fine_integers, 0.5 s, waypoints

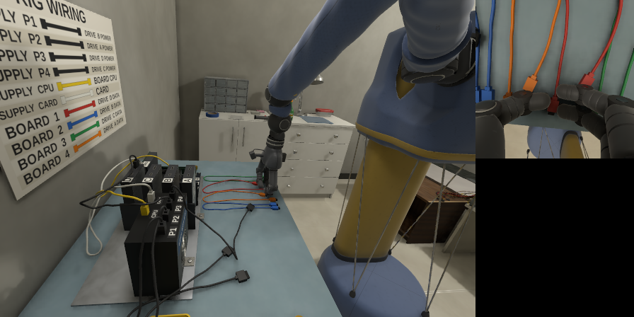R 110 -722 803, 0 -6 -100, -100 -9 0, 8, tips 0 -18 159, 15 11 160, -15 14 160. Base. Camera 787 -902 1231, -91 9 -41, 7 100 7
11023,-72176,80269,22882,-20919,676,773,0,-1755,15875,1517,1115,16033,-1517,1420,15962,0,0,0

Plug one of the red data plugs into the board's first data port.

11135,-72180,80087,22995,-20944,676,384,0,-1647,15827,1517,464,15979,-1517,1429,16043,5,2,0
